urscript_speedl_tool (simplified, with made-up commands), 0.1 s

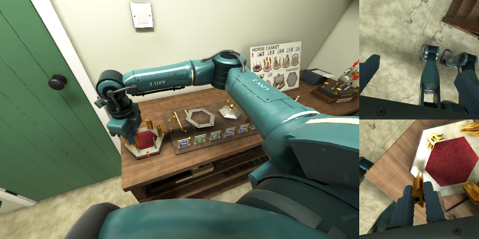R -165 369 292, 0 100 0, 17 0 99, 16. L -364 251 28, -1 100 0, 87 0 49, 110. Base. Head -29 43. Camera 484, 0 69 73, 100 0 0

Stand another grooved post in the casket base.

right: speedl(in_tool([-0.001, 0.000, 0.026, 0.00, 0.00, 0.00]), a=5)
right: rq_move(255)
left: speedl(in_tool([0.000, 0.000, 0.000, 0.00, 0.00, 0.00]), a=5)
left: rq_move(0)
set_base([0.000, 0.000, 0.00])
set_head([0.00, 0.00])
